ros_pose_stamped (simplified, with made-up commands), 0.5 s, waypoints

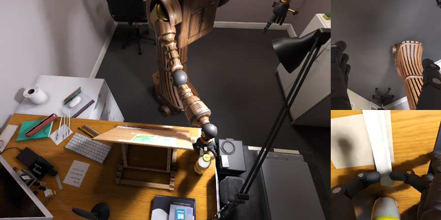R 686 -447 753, 5 -5 -100, 73 69 1, 13, tips 0 -17 129, 23 79 144, 0 14 131, -23 78 145. L 435 370 1085, 0 0 -100, 0 -100 0, 126, tips 0 76 145, 23 -74 147, 0 -74 147, -23 -74 147. Camera 819 -799 1752, -42 31 -85, 63 78 -3
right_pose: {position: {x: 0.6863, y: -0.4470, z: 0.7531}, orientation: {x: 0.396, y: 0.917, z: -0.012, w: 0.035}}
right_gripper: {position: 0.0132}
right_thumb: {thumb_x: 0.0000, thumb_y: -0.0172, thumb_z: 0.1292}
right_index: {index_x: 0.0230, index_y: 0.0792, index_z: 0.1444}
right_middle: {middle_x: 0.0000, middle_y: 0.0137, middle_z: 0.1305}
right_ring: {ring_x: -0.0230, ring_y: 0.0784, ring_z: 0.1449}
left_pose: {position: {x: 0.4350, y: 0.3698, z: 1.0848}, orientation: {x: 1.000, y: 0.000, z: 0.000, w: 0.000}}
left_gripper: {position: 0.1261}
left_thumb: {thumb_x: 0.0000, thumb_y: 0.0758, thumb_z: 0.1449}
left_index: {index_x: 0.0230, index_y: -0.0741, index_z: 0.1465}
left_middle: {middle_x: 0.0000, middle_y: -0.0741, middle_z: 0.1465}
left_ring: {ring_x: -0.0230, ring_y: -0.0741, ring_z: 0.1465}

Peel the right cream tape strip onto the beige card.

right_pose: {position: {x: 0.6862, y: -0.4479, z: 0.7487}, orientation: {x: 0.397, y: 0.917, z: -0.014, w: 0.034}}
right_gripper: {position: 0.0000}
right_thumb: {thumb_x: 0.0000, thumb_y: -0.0125, thumb_z: 0.1265}
right_index: {index_x: 0.0230, index_y: 0.0808, index_z: 0.1441}
right_middle: {middle_x: 0.0000, middle_y: 0.0074, middle_z: 0.1274}
right_ring: {ring_x: -0.0230, ring_y: 0.0804, ring_z: 0.1439}
left_pose: {position: {x: 0.4353, y: 0.3699, z: 1.0844}, orientation: {x: 1.000, y: 0.000, z: 0.000, w: 0.000}}
